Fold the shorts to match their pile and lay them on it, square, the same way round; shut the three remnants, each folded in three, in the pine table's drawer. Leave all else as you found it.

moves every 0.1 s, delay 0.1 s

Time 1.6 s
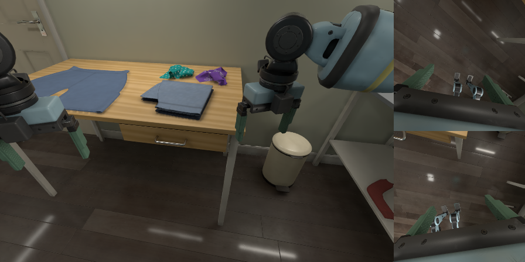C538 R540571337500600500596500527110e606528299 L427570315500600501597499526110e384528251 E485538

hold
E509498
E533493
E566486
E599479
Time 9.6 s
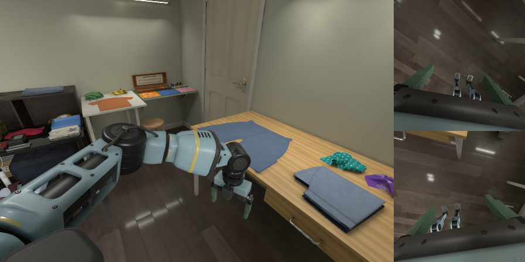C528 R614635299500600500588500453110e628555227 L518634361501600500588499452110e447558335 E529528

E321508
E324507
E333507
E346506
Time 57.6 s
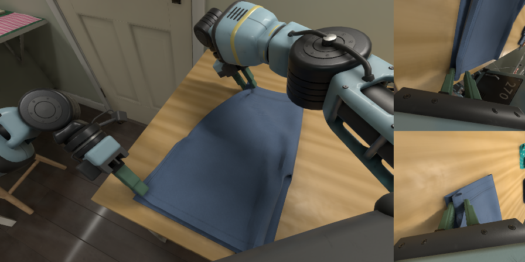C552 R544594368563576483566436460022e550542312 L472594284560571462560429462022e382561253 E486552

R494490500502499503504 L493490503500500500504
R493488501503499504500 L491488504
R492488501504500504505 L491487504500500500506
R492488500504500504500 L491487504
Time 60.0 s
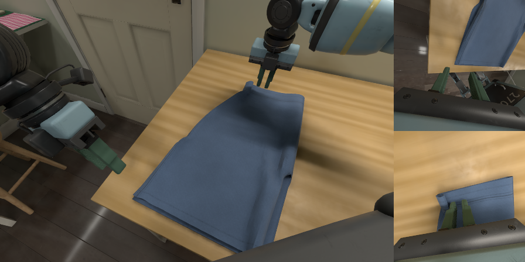C552 R552590365504600508591500459013e603534304 L462576288539591483583457463044e379542254 E486552

R495514503
R492508505
R487503507
R483501507
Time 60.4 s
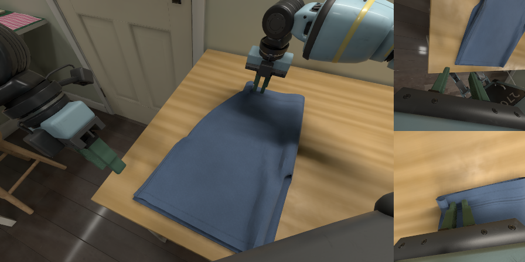C552 R549596367503600508591500459013e599537307 L462576288539591482583457463044e379542254 E486552

R483500507
R483500508
R483500508
R483501508
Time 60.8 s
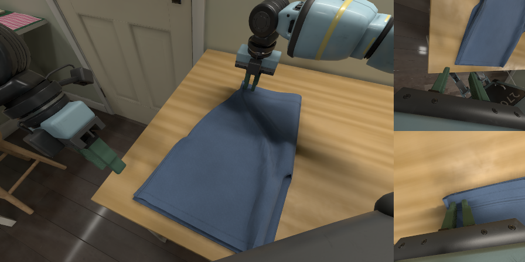C552 R543596370504600508591500459013e593537309 L462576288539591482583457463044e379542254 E486552

R483498506500500500510
R487484497501500499500e493489501
R491469489503500499519e503480498
R493460484504500499500
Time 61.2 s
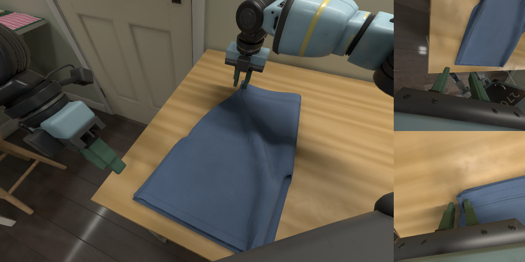C552 R536594371504600508591499459023e587536311 L462576288539590482583457463044e379542254 E486552

R494463484503500499500
R496478490
R498492497
hold
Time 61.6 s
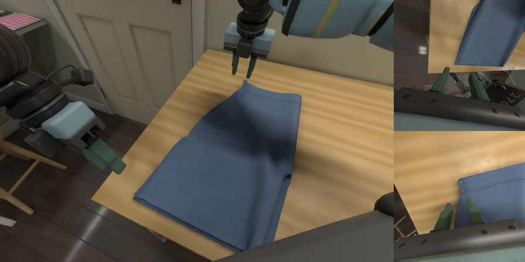C552 R533580366505599513591500459033e590529309 L462576288539590482582457463044e379542254 E486552

hold
hold
B498502496
B494507489
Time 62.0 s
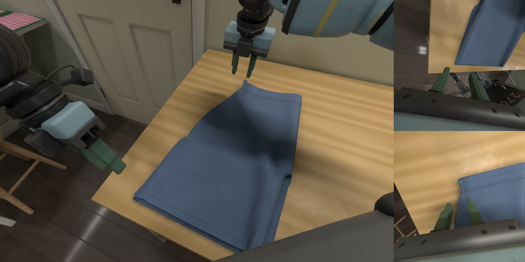C552 R533580366505599512591500459033e590529309 L462576288539590482583457463044e379542254 E486552

B490512481
B486517474
B482522467
B478526460
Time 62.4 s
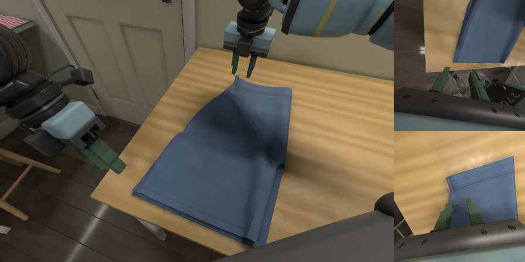C552 R533580365505599512591500459033e589529309 L462576288539590482583457463044e379542253 E486552

B476529454
B474533449
B472536445
B470537443
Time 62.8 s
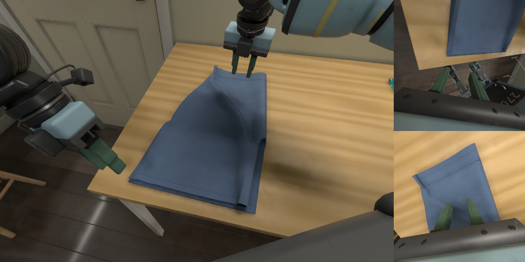C552 R533580366505599512591500459033e588529313 L462576288539591482583457463044e379542253 E486552

B469539440
B469539439
B469540439
B469538441
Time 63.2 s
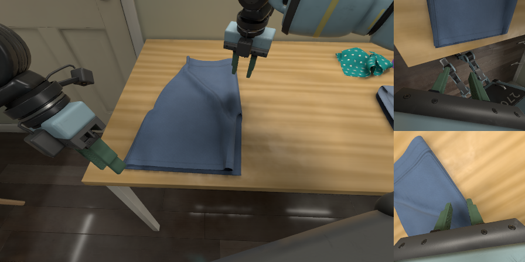C552 R533580366505599512591500459033e588529313 L462576288539590482583457463044e380542253 E486552

B470537443
B472535446
B474533450
B477529454
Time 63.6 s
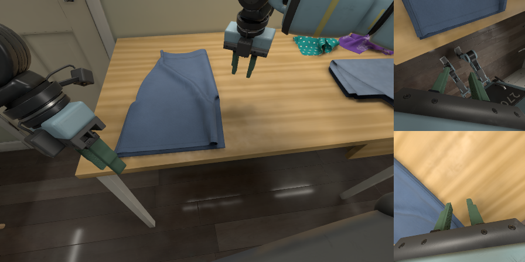C552 R533580366505599512591500459033e590529309 L462576288539590482583457463044e379542254 E486552

B480525461
B483521467
B486516474
B490511481
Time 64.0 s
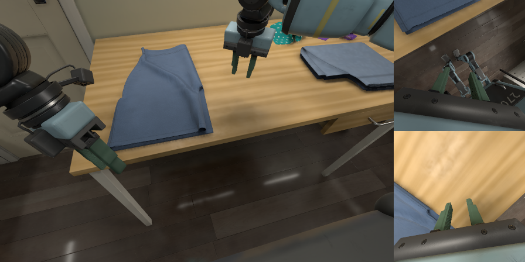C552 R533579366505599512591500459033e589529311 L462576288539590482582457463044e380542254 E486552

B494506490
hold
hold
hold
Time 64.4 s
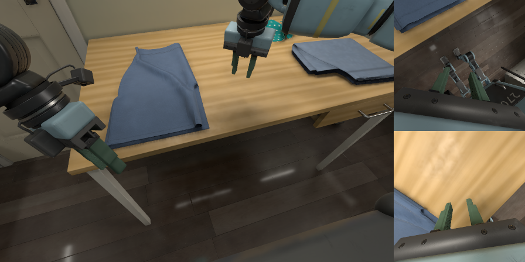C552 R533580366505599512591500459033e590529309 L462576288539590482582457463044e379542254 E486552

R500496500e500505501 L500496500e502504501
R500488499e499510501 L500489499e504507502
R500481500e498509501 L500482500e506504502
R500475500501500500500e495504500 L500476500e507500503
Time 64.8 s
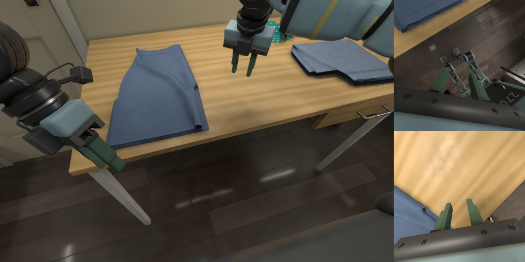C552 R533578366505599512591500459033e589533310 L462575289539590483583457463044e380546255 E486552

R500476500e495499500 L500477500501500500500e507495502
R501480500e495496499 L500480500e505493501
R500484501e495495499 L500483500e505491500
R500483501e495493499 L501483500e505490500
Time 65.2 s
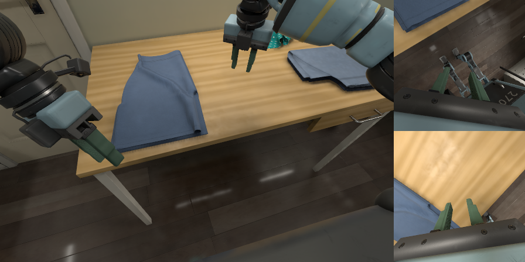C552 R533576368505599513591501459033e587541312 L462573291539591483583458463044e382552257 E486552

R500482500e495492499 L500482500e505489500
R500482500e494493498 L500482500e505490500
R500482500e492494498 L500481500e506489500
R500483500e491495498 L500482500e506489500
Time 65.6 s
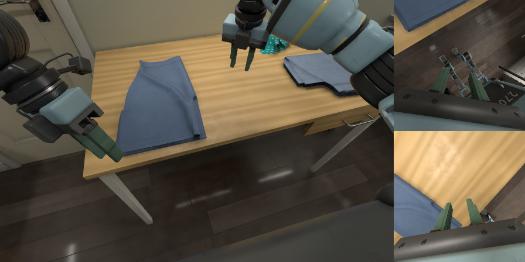C552 R532577371505599513591501459033e584547314 L461574293539591483583458463044e383556259 E486552

R500489499499500500500e491499497 L500488500499500500500e506493499
R500498500e491506498 L500496500e506501500
Re494507499 Le504505501
hold
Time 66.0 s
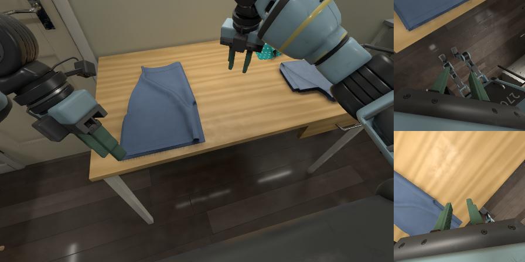C552 R532581373505599512591500459033e580553315 L461577295539590482583457463044e385561261 E486552

hold
hold
E502499
L500500500 E517490
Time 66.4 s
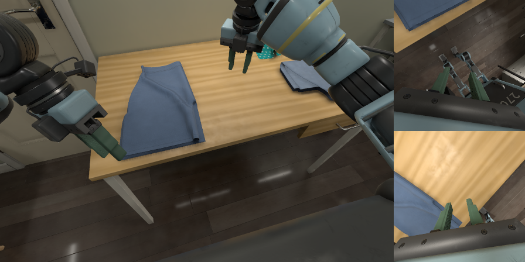C552 R532580372505599512591500459033e579554315 L461577295539590483583457463044e386562261 E486552

E539476
E556466
E555467
hold
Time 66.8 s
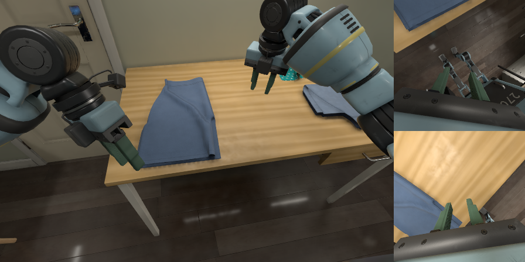C545 R557582363507599511582500443033e594556297 L473579300535590476574457448044e393564280 E496545

hold
hold
hold
hold
hold
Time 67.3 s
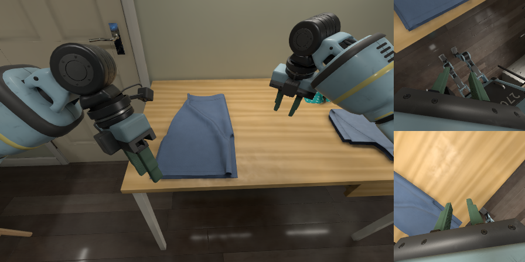C543 R565583359508599511578500438033e598557291 L477580301534590474571457444044e396564287 E500543

hold
R495504496500493498505e503498499 L499505503503503501504e498493501
R490509493500486496509e506497498 L498510506505506503508e497488501
R488511492501483495500e507496497 L497512507506507503500e499492501
R488510493501483496505e507495497 L498512508507507503504
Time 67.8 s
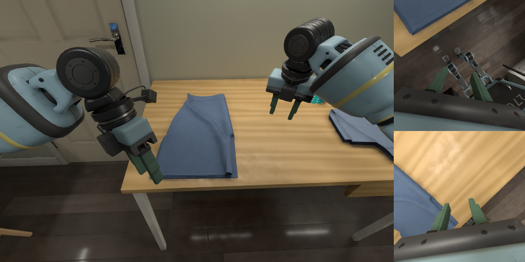C543 R563585357510599512586497449042e599556290 L477582303530592476569462438052e396562287 E500543

R488511492500483496500e506494498 L498513508507507503500
R488511492500483496504e505494498 L498512507506506503504
R488510492501483496500e504497498 L498511507506506503500
R488510493501483496505 L498512508507507503504
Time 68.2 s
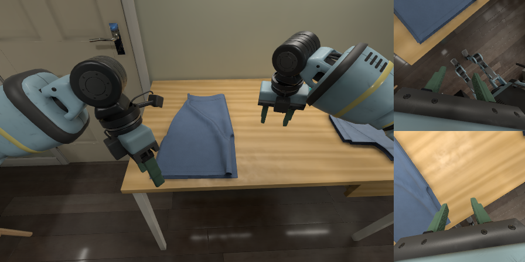C543 R558590353513598516596492472051e601554289 L476588306524596482564471429060e396562287 E500543

R488511493500483496500 L498513508507507504500
R487511493500483496504 L497512508506506503504
R487511492501483496500 L497511507506506503500
R487511492501483496505 L497512507507506503504
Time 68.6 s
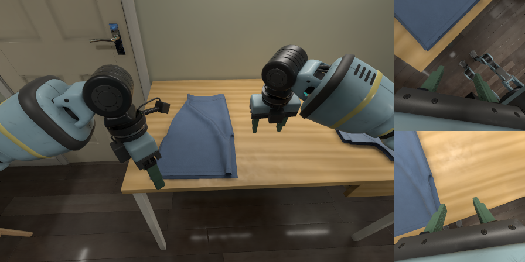C543 R552595350514597521599486497060e602556289 L475593310518598490557481420068e397563288 E500543

R488510493501483496500 L498512508507507503500
R488510493500483495504 L498512508506507503503
R487511492500483495500 L498511508506506503500
R487511493501483496505 L498512508506506503504
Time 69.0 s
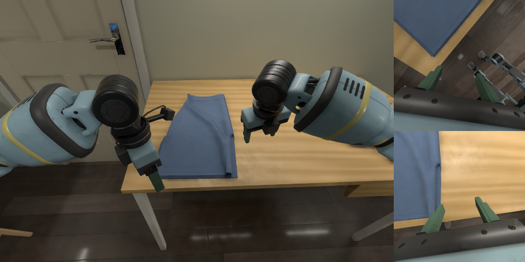C543 R547600347515596525595479522069e601558289 L474598313513599498550492414075e397564287 E500543

R487511493501483496500 L498512508507507503500
R488511492500483496504e499500501 L498511508507507504504
R487510493501483496500 L498511508506506504500
R488510493501483496505 L499511508506506503504
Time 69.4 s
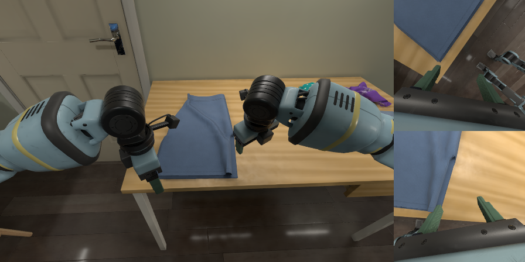C543 R541604344514594530585473545078e601559289 L473603316508600506541503409083e398565287 E500543

R487511492500483496500 L499511507507507503500
R487511492500483496504 L498511507507507503504
R487510492501483496500 L498512508506506503500
R487510493501483495505 L498512508506506503504
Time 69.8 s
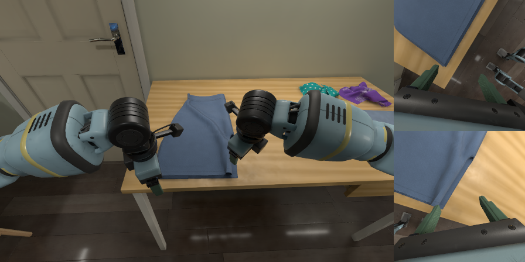C543 R535609340511593535567467567087e600561289 L473609320504599517531515406091e398566287 E500543

R487511493501483495500 L498511508506507503500
R486511492501483496504 L498511508507507503504
R487511492500483496500 L498511508507506503500
R487511492500483496505 L499511508506506503504
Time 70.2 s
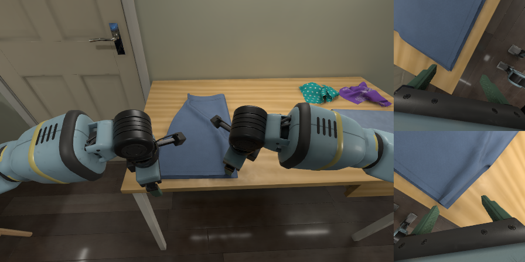C543 R530613337508592538548463579096e598562290 L472613323502597525521524405099e398567287 E500543

R487511492501483496500e496499502 L499511508506507503500
R487511492501483496505 L498512508506507503504
R487510492501483496500 L498511508507506503500e498500499
R486511492500483496504 L498511508507506503503
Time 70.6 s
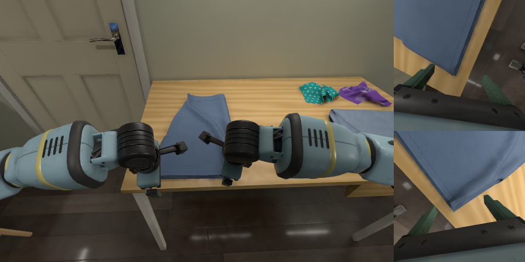C543 R524618333503591541521459589106e596562290 L471618327500594535510534407107e397569286 E500543

R486511492500483495500 L499510508507507503500
R487510493501484496500 L499510507506507503500
R492506495501490498500 L499507504
hold
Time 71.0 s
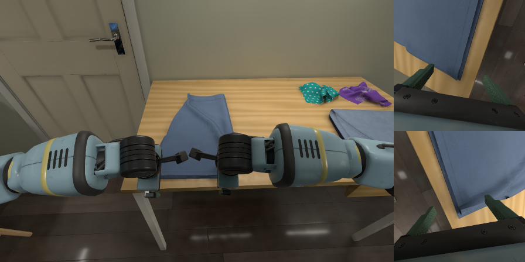C543 R519622330500591542500458591110e595563291 L471622330500591542501542409110e397569285 E500543

hold
hold
R500508500 L500507500
R500515500 L500514500
R500518500 L500518500
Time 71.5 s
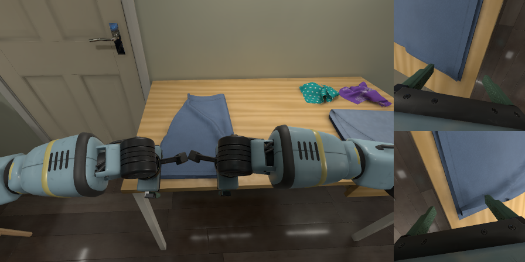C543 R519623330499591542499458591110e594564291 L471623330500591542501542409110e397570285 E500543

R500516501500500500500 L500517500
R500514500 L500514500
R501511500 L500511500
hold
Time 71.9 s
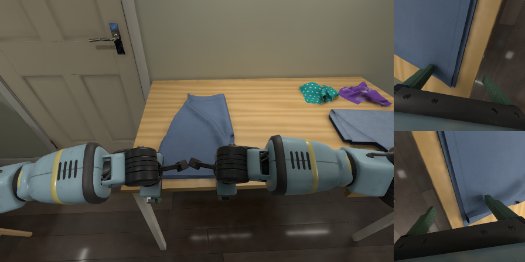C543 R519630330500591542499458591110e593568290 L471630330500591542501542409110e397574284 E500543

L500502500
R500500500
hold
L500501499
R500501498 L500501498
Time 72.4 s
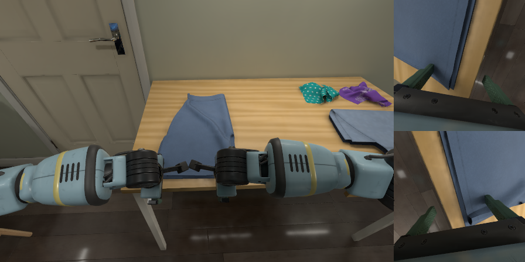C543 R519632330500591542499458591110e593569290 L471632330500591542501542409110e398574284 E500543

R500501495 L500502496
R500501491 L500502491
R500501488 L500502486
R500500486e502499499 L500502484
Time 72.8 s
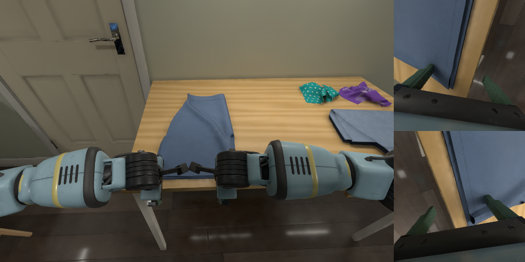C543 R519632328499591542499458591110e594569290 L471632328500591543501543409110e397575283 E500543

R500500485e501498500 L500501484
R500500485 L500501484
R500500485 L500502484
R500500485 L500501484
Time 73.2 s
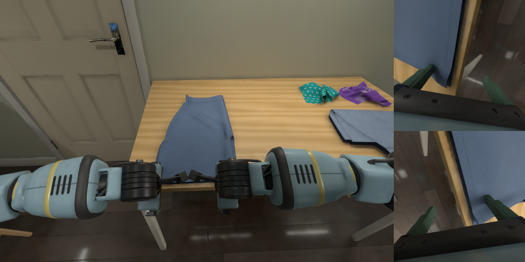C543 R519632322499591542499458591110e595569289 L471632322500590543501543410110e396576282 E500543

R500500486 L500501485
R500500486 L500502484
R500500486 L500502485e499499499
R500501491 L500501490
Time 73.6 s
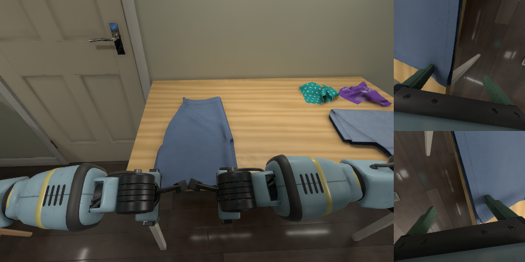C543 R519632316499591542499458591110e596570289 L471632316500590543501543410110e395577281 E500543

hold
hold
hold
hold
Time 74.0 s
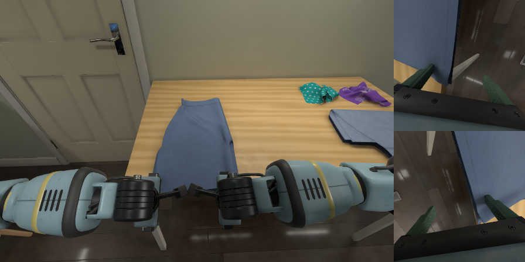C543 R519633314499591542499458591110e596571288 L471632313500590543501543410110e395577281 E500543

R500494503
R500489508
R500493515
R500502519
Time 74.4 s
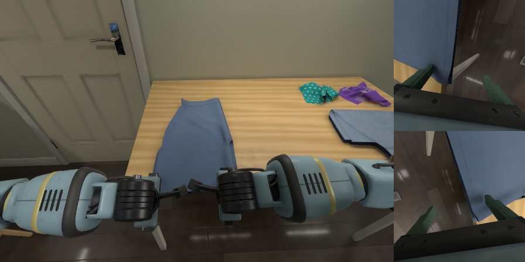C543 R519630317500591542499458591110e596569289 L471632313500590543501543410110e395577281 E500543

R500508513
R500510502
R500507494 L500501498
R500502490 L500501497
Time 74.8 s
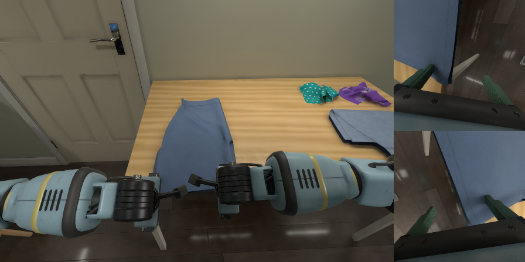C543 R519633319499591542499458591110e595571289 L471632313500590543501543410110e395577281 E500543

R500501488 L500502496
R500501488 L500502496
R500501489 L500501496
R500501490 L500501497
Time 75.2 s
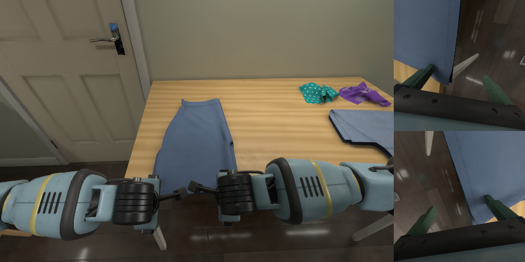C543 R519633314499591542499458591110e596572288 L471632312500590543501543410110e394577281 E500543

R500501494
hold
R500501499
L500501499
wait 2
R500497500506500500500e499499501 L500498501506500501500
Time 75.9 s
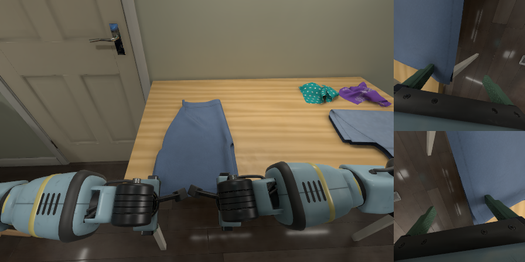C543 R519633313499590543499457590110e596572288 L471632311500590543501543410110e394577281 E500543

R500493500513500500488 L500494502513500501488
R500493504517500500500 L501494505517501500500
R500495507518500500478 L500496508519501500479
R500497509519500500500 L500498509519500500500
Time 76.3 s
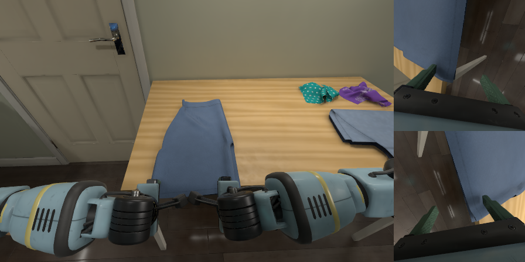C543 R519631313499583556499444583098e595573288 L471630312499583556500556417098e394579280 E500543

R500498509519500500488e494506500 L500497509519500500488
R500498508519500500500 L500497508519500500500
R499496508519500500488 L500497508519500501488
R500497507519500500500 L500497508519500500500e505507499
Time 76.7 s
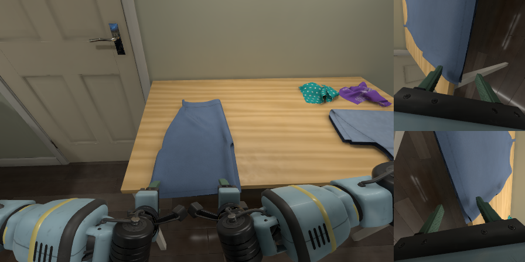C543 R519630317499564577499423564074e593576288 L471629316499564577500577436074e395583278 E500543

R500497507519500500488 L500496508518500500488
R500497507519500500500 L500496508519500500500
R500496506517500500500 L501497506518501501500
R500498503511500500500 L500498503511501501500
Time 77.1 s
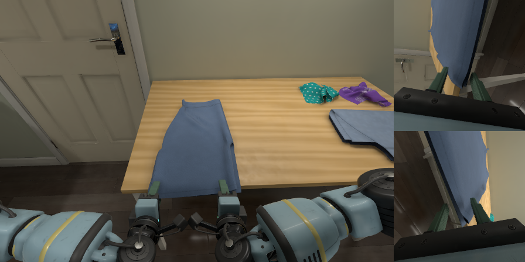C543 R519628320499540592500408540049e590580287 L471628319499540592501592460050e397586277 E500543

R500499501 L500499501504500500500
hold
L500500500
R500500500500500500460 L500500500499500500460
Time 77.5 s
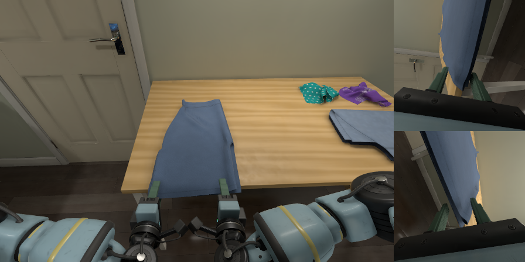C543 R519628321499531595500405531049e589582287 L471627320499531595500595469050e398588277 E500543

R500500500500500500460 L500500500500500500460
R500500500500500500460 L500500500500500500460
R500500500500500500472e499497502 L500500500500500500468
hold
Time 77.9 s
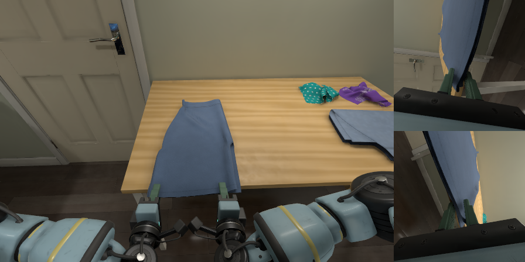C543 R519628321499531595500405531014e589582287 L471627320499531595500595469017e398588277 E500543

hold
R500502499499500500500
hold
hold
R501494491494500500500 L500496491493500500500
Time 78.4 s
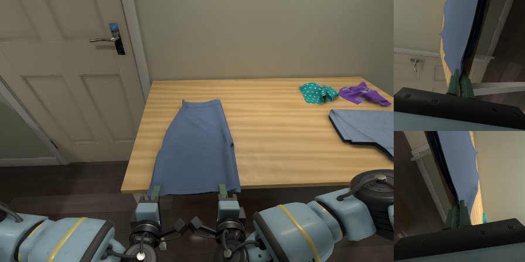C543 R519627321499531595500405531004e588581287 L471626320499530596500596470004e398588277 E500543

R501486483488500500500 L500488484487500500500
R500481480486500499500 L500482481486500500500
R500481480487500499500 L500481482487500500500e497488505
R500481481487500500500 L500481482487500500500
